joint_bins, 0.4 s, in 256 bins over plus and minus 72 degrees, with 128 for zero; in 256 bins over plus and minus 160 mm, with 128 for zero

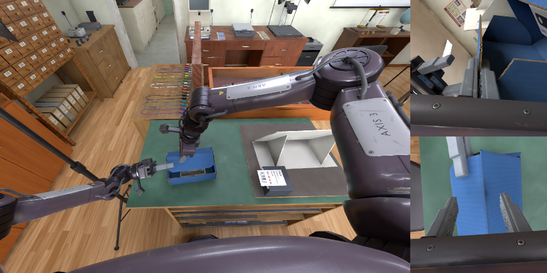R joints 102 18 -113 98 -49 6 81, 475 48 218, 8 32 -94, 100 0 8, 53. L joints 54 48 -113 75 41 59 -58, 459 99 162, 7 -100 5, 66 1 -75, 2. Torso joints 834. Base. Camera 133 -8 740, 62 -8 -78, -12 -99 0

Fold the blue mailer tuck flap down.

121 124 125 122 132 123 125 124 128 128 127 128 128 128 126 0 128 128 128 128
